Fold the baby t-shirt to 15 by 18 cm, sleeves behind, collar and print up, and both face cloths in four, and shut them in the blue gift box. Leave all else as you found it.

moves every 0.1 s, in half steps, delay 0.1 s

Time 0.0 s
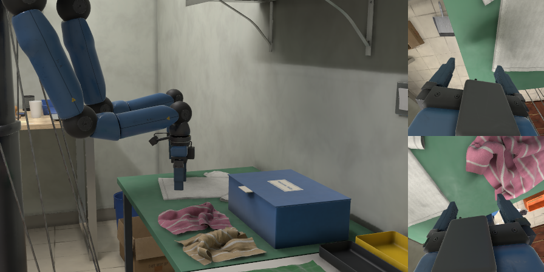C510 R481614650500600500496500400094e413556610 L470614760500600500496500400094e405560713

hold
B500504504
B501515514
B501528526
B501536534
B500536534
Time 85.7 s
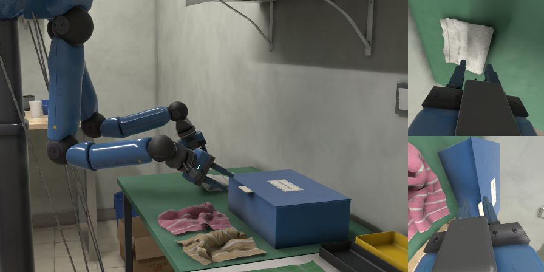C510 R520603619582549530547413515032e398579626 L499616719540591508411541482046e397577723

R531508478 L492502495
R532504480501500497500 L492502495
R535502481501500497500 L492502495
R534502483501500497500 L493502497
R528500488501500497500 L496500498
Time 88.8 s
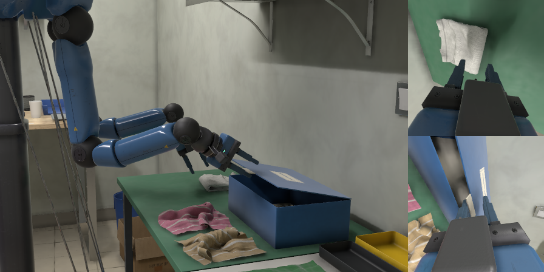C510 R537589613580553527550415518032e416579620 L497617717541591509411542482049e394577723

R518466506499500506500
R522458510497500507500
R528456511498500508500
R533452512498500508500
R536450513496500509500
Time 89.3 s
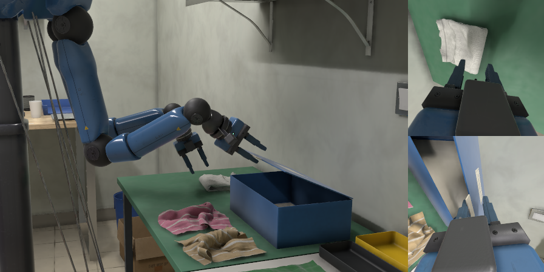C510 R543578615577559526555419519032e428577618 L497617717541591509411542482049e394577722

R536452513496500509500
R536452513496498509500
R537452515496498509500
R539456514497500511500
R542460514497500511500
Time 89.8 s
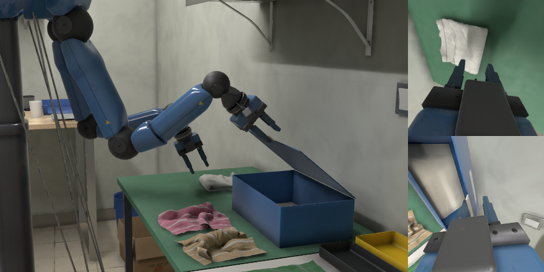C510 R553565619570567524563426522032e447570616 L497617717541591509411542482049e394577723

R543462516496500509500
R544466515496500509500
R545468517498500508500
R545470517496500509500
R548472517496500509500
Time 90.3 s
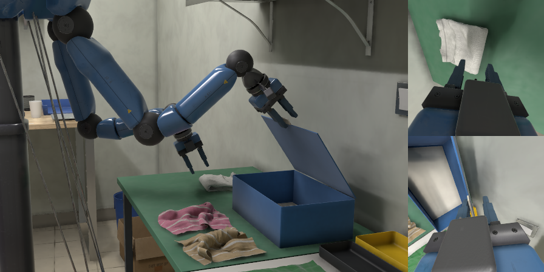C510 R566555623564574522570433524032e464559617 L497617717541591509411542482049e394577723

R550476516496500509500
R551480518498500508500
R552482520497500507500
R551484518495500508500
R548488517496500509500
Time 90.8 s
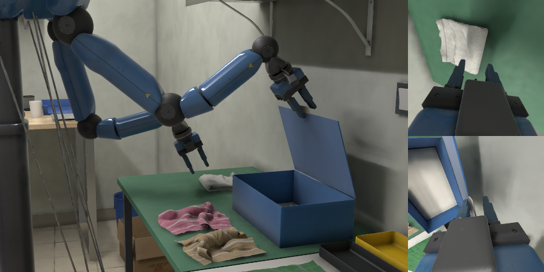C510 R580550628557580520575440527032e479545620 L497617717541591509411542482049e394577723

R547492516498500508500
R542496514497500507500
R533498512498500504500
R527498509498500504500
R521498508
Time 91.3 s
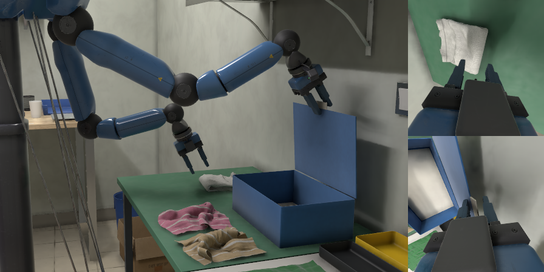C510 R591549632551584518579446528032e487532622 L497617717541591509411542482049e394577723

R515498505499500503500
R508500502
hold
hold
hold
R501498502
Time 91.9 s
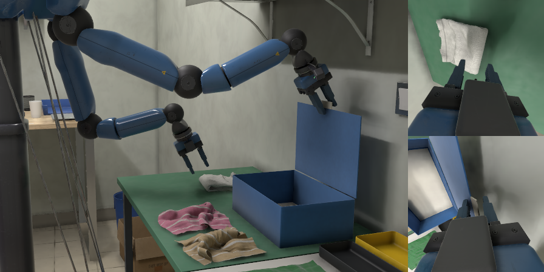C510 R593549633550585518580447528032e489528623 L497617717541591509411542482049e394577723

R506498501
R509500504
R509500504
R509500504
R509498504
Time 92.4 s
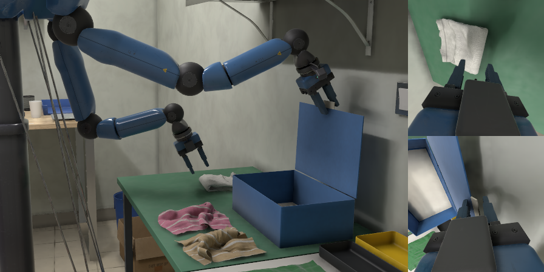C510 R596550633550585518580447528032e490526623 L497617717541591509411542482049e394577723

R509498504
R507500503
hold
hold
R500498500
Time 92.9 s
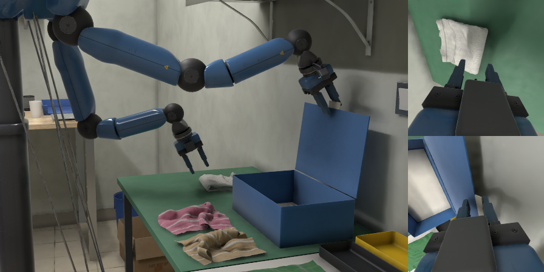C510 R597550634550585518580447528032e491524624 L497617717541591509411542482049e394577723

hold
R500500500500500500506
R500504500
R503508501500500500512
R504510502
R504508502500500500519
R503504501
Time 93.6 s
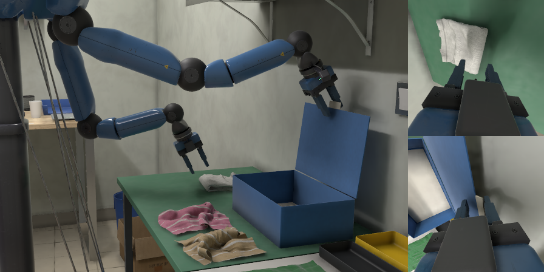C510 R598551634550585518580447528051e491523624 L497617717541591509411542482049e394577723

R503504501500500500506
R503506501
R504506502500500500506
R504508502
R504508502500500500506
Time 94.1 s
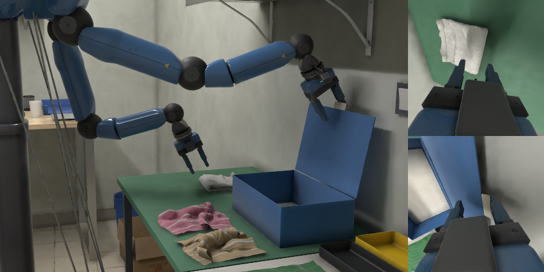C510 R599553635550585518580447528064e492522624 L497617717541591509411542482049e394577723

R503508501
R503506501
hold
R500502500
hold
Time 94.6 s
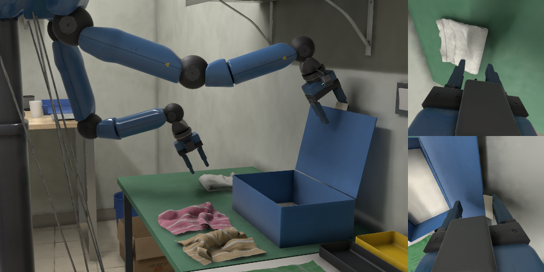C510 R600554635550585518580447528070e492521624 L497617717541591509411542482049e394577723

hold
R500496500
R500494500
R500490500
R499486498
R499484498
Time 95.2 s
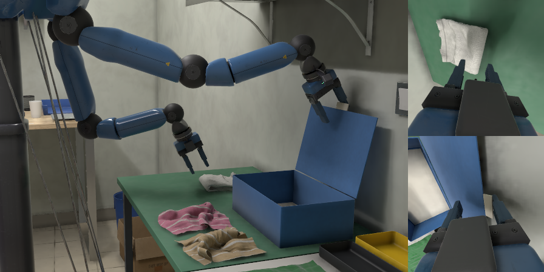C510 R600553635550585518580447528070e492521624 L497617717541591509411542482049e394577722

R500486500
R500486500
R498486501
R498486501
R498486501
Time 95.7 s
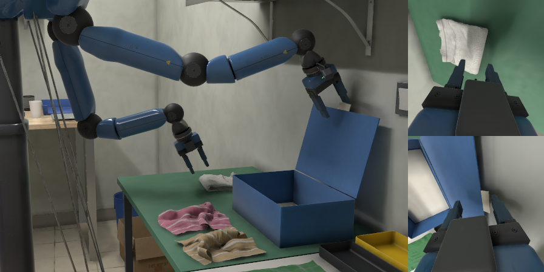C510 R600549635550585518580447528070e493519624 L497617717541591509411542482049e394577723

R493490497
R486494492500500500496
R475496487
R462494484500500500491
R446496481
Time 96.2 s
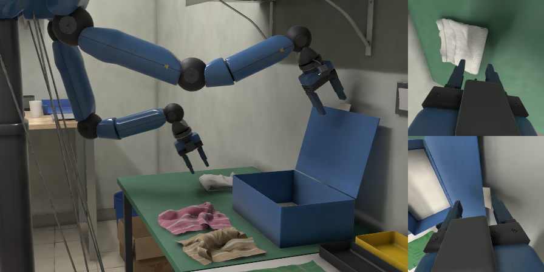C510 R595547633550585518580447528067e490526623 L497617717541591509411542482049e394577723

R435496482500502500489
R428500490503504501500
R425506500504506500497
R422512503504506500500
R422518506507508500497
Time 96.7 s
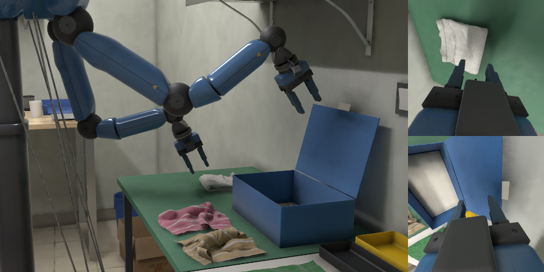C510 R575548630552584517580445524053e479545622 L497617717541591509411542482049e394577722

R422522506507508500500
R422526506506508501497
R422528506506508501500 L500500500
R423530505507508500497 L500502500500500504497
R423530505507508500500 L500504500499500510500
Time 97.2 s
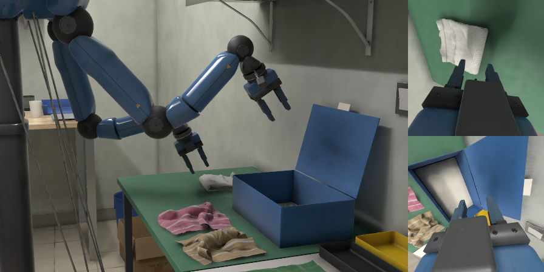C510 R553555632554582518581444514044e463561622 L497617717540591509411541482049e395577722

R423528505507508500500 L503506501497498514500
R424528507507508503500 L503510501496498517500
R425530508507510503496 L500508500496500517495
R426530510507512503500 L500508500496500517500
R426530510509512504500 L500508500496498517497
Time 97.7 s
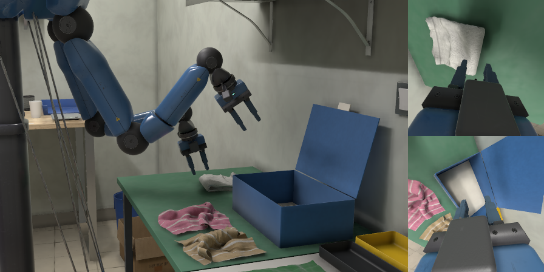C510 R532563634555582518583444502040e444572623 L497620717526596506406527480041e403575722

R427532512509512504500 L502508499497498518500
R427534512507510503497 L501508502495500519497
R430534513507510503500 L501508502494500518500
R436532514507510503500 L500508500496500517500
R448526511507508503500 L502506499498500515500
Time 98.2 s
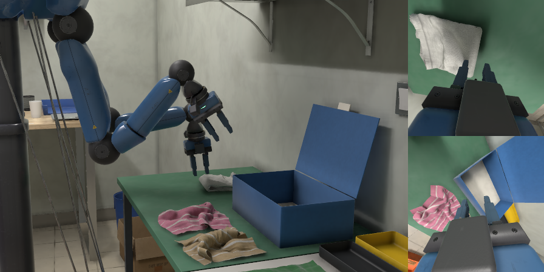C510 R513572637555582518584446489037e422579624 L498622718509600502403510478035e413571722

R460520508504506502500 L502504499497500514497
R474514507504504502500 L502504499497498511500
R484510505503502501500 L500502500498498508500
hold
R497500499
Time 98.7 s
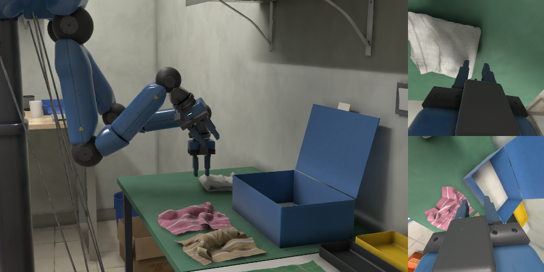C510 R506576639555582519584448485037e414580624 L498623717500600500403500477032e418568722

hold
L500500500
hold
L500504500
L502506499
L501510497
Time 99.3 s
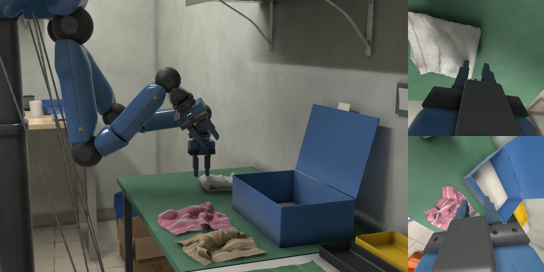C510 R506575638554582519584448485037e414580624 L498624717500600500403500477032e418568722

L502514496
L505516497
L506514499
L509514499
L513514502
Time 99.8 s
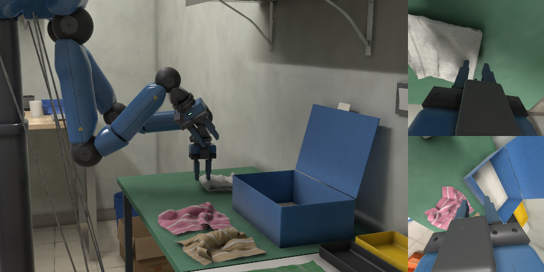C510 R506575638554582519584448485037e414580624 L499628717500600500403500477032e420567722

L511512503
L508514502
L507514500
L506514501
L501514502
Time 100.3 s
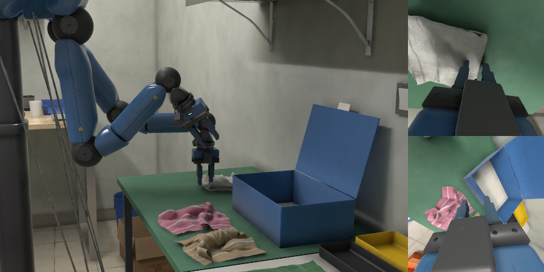C510 R506575638554582519584448485037e414580624 L502632717500600500403500477032e422565722

L498510501
L498510501
hold
hold
L498510501501500494500
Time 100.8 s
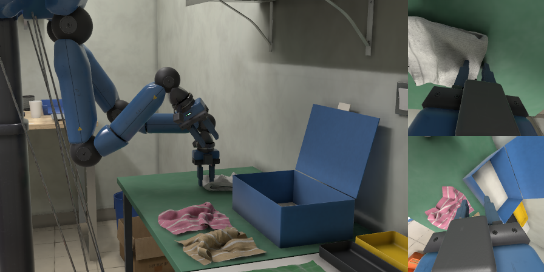C510 R506575638555582519584448485037e414580624 L502632717501600500403501477032e422565722

L499510498503500486500
L497510499504500483500
L498510501505500485496
L500508500504500488500
L503506501502500492492
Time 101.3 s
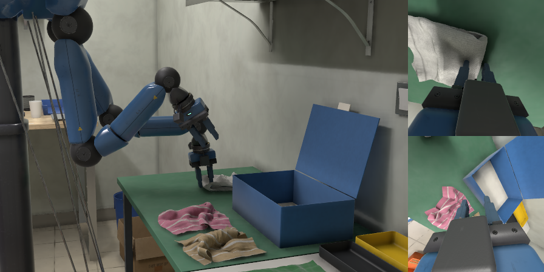C510 R506575638555582519584448485037e414580624 L502633717516599504404516478028e414570722

L503508501501500494500
L501506502502500496496
L504506502501500497500
L504506502501500497495
hold
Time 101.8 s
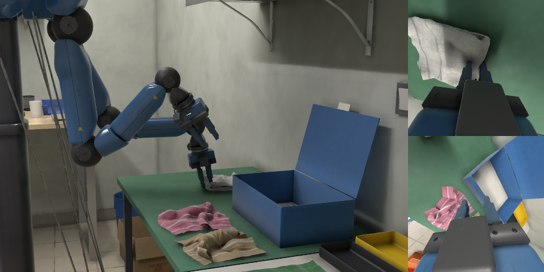C510 R506575638555582519584448485037e414580624 L504633717521598505405521478017e412571722

L501506502500500500494
L504506502
L504506502501500502496
hold
hold
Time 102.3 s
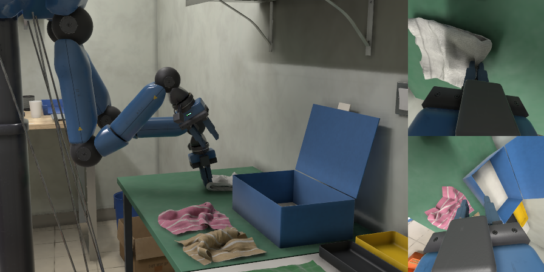C510 R506575638555582519584448485037e414580624 L505633717521598505405522478008e413570722

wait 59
L501504502
L502500503
L504492502499500503500
L508484502
L511474503
L513466502499500503500
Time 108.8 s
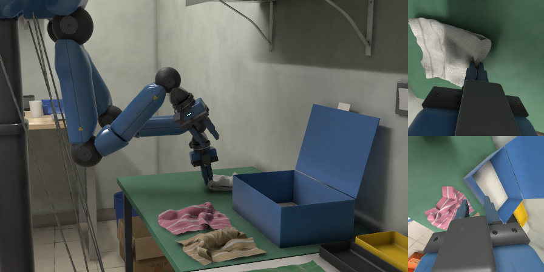C510 R506575638554582519584448485037e414580624 L506630718520598505405520478007e415569722

L515460502
L519456505499500503500
L522454505499500503500
L525452503499500503500
L526454505499500503500
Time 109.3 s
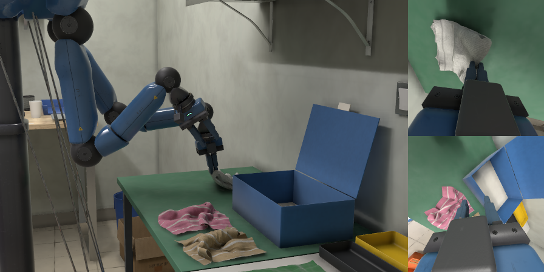C510 R506575638554582519584448485037e414580624 L511618719517598504404518478007e422565722

L528456507499500503500
L530456507
L532456506499500503500
L530456507
L529454505
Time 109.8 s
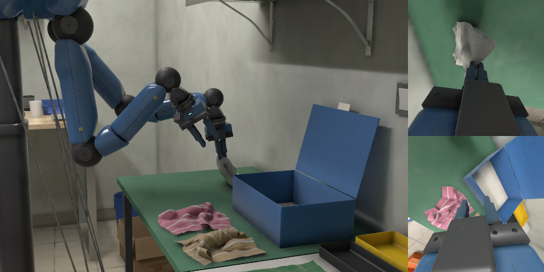C510 R506575638554582519584448485037e414580624 L520606720515599503404515478007e432557723

L526454505
L525454506
L525452506501500497500
L525448506501500494500
L522448505501500494500
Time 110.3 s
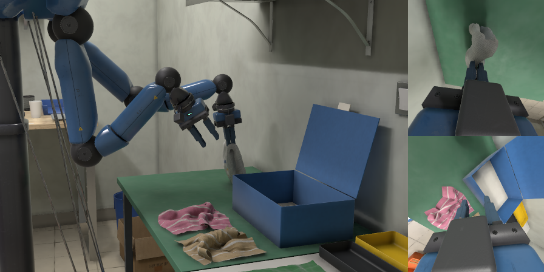C510 R506575638554582519584448485037e414580624 L527593722516599504404516478007e440550723

L518448506501500494500
L512448504502498492500
L507448500502498492500
L502448496503496489500
L502448492503494489500
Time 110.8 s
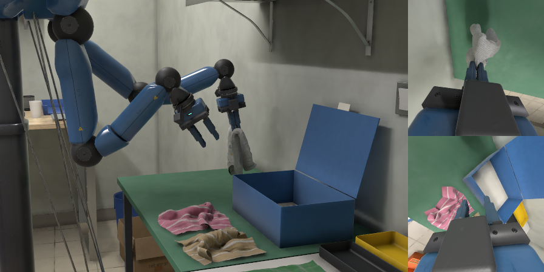C510 R506575638554582519584448485037e414580624 L531579723523597506406524477007e442548722

L499450487503494489500
L497450483503496489500
L496452482503496489500
L495452480503494489500
L494458478502494492500
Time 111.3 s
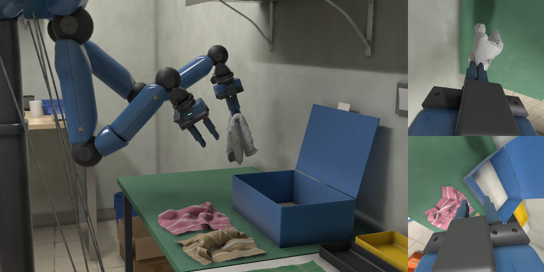C510 R506575638554582519584448485037e414580624 L530565719533594509410535473007e441549719

L493464481502496492500
L494470483500498493500
L493478485501498494500
L495484491
L497492495
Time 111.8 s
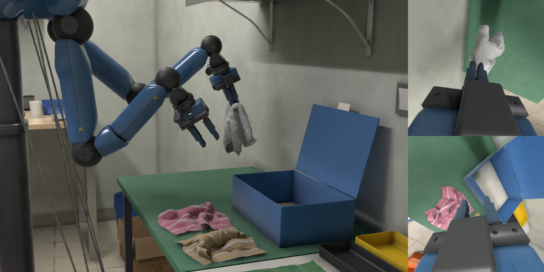C510 R506575638554582519584448485037e414580624 L528556714539591512414541471007e441549716

hold
L499498498
hold
hold
hold
